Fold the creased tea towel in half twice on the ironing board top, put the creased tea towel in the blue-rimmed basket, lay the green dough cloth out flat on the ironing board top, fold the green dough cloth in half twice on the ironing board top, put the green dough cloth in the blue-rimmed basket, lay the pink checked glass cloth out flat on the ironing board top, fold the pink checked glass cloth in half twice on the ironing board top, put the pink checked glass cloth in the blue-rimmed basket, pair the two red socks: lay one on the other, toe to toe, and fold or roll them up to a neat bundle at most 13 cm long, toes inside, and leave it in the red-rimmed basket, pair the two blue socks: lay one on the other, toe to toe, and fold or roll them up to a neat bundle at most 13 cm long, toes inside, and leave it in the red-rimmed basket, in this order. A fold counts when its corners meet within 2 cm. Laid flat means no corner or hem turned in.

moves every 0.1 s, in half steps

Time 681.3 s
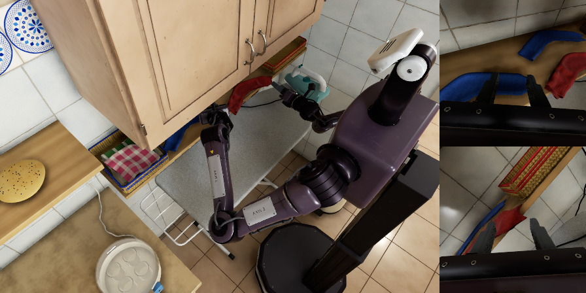C554 R561748519448510585567567533055e669727471 L483728466474550583596500530044e502717335

R500500500484504526500
R498500501484504526500e493504499
R498500501484504526500
R498500501484502526500
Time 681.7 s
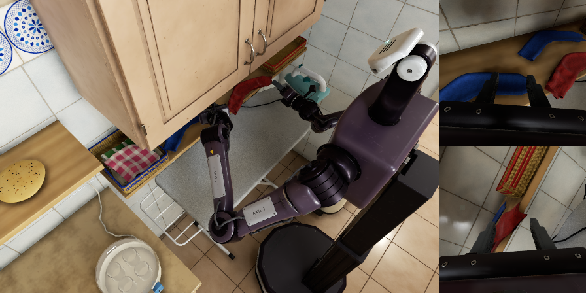C554 R560749519448511585552583521055e669728470 L483728467474550583596500530044e502717335

R498500501484502526500
R497500504484504526500
R496500502484504526500
R496500502486502525500
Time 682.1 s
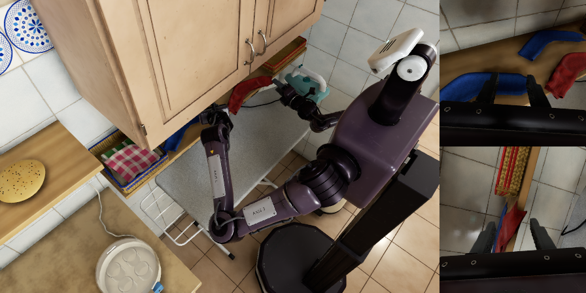C554 R559749520448511585534593509055e668729469 L483728466474550583596500530044e502717335

R496500502487502522500
R496500502489502522500
R496500502488502520500e492504502
R496500502488502517500
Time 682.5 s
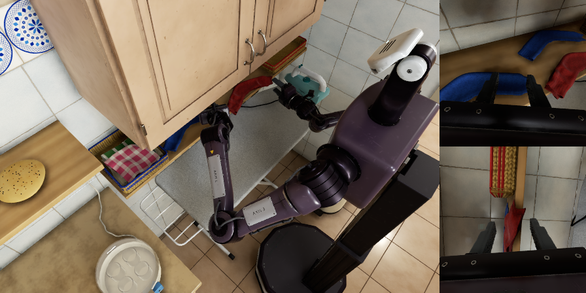C554 R558749521448511585519598499055e668730468 L483728466474550583596500530044e502717335

R496498502490502516500
R498500501492502515500
R500500500493502513500
R500498500494502510500
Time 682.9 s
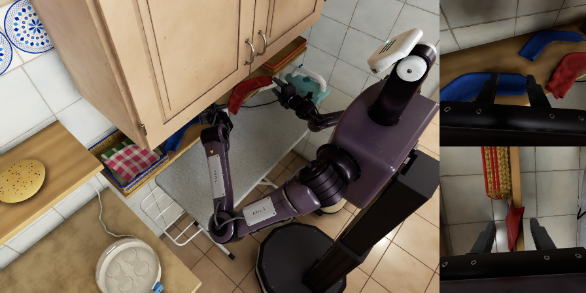C554 R557750522448510585508599493055e667731467 L483728466474550583596500530044e502717335

R500498500495500507500
R500500500497500504500
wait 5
L504498498
hold
hold
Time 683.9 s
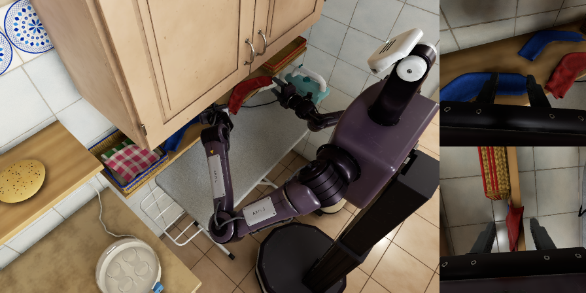C554 R557750522448511585506599491055e667732467 L483728467474550583596500530044e502717335

hold
R499500503
R496502506
R496504509
R495504512
